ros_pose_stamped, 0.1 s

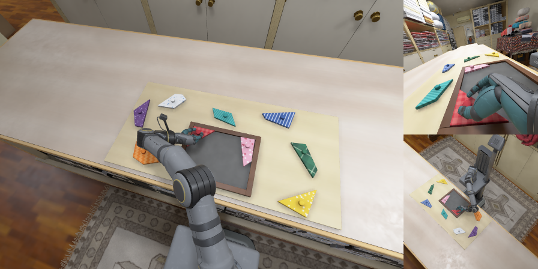R 529 219 944, 79 -27 -55, -32 -95 0, 15, tips 14 19 104, 13 56 105, 6 37 53. Base. Camera 174 44 1642, 44 20 -88, 29 -96 -7
pose: {position: {x: 0.5287, y: 0.2190, z: 0.9442}, orientation: {x: 0.869, y: -0.145, z: 0.467, w: 0.076}}
gripper: {position: 0.0149}
thumb: {thumb_x: 0.0136, thumb_y: 0.0193, thumb_z: 0.1043}
index: {index_x: 0.0130, index_y: 0.0561, index_z: 0.1054}
middle: {middle_x: 0.0058, middle_y: 0.0374, middle_z: 0.0533}
base: {forward: 0.0000, left: 0.0000, turn_left: 0.000}

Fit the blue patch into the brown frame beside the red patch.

pose: {position: {x: 0.5309, y: 0.2079, z: 0.9656}, orientation: {x: 0.871, y: -0.132, z: 0.468, w: 0.070}}
gripper: {position: 0.0275}
thumb: {thumb_x: 0.0134, thumb_y: 0.0109, thumb_z: 0.1042}
index: {index_x: 0.0130, index_y: 0.0655, index_z: 0.1054}
middle: {middle_x: 0.0058, middle_y: 0.0365, middle_z: 0.0598}
